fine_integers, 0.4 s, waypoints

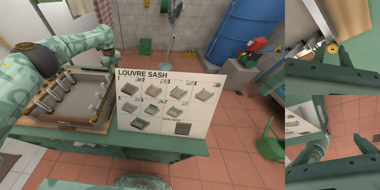R 402 -364 1058, -1 -1 -100, -1 -100 1, 110. L 685 234 871, 0 0 -100, 75 -66 0, 35. Base. Head 5 50. Camera 199 7 1244, 64 6 -77, 9 -100 0
40167,-36372,105801,31350,-111,-112,11000,68497,23415,87069,28591,12986,-76,3510,0,0,0,943,8709

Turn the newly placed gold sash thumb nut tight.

40154,-36353,105815,31350,-109,-109,11000,68572,23409,87157,21473,22919,-64,3509,2,1,0,943,8709
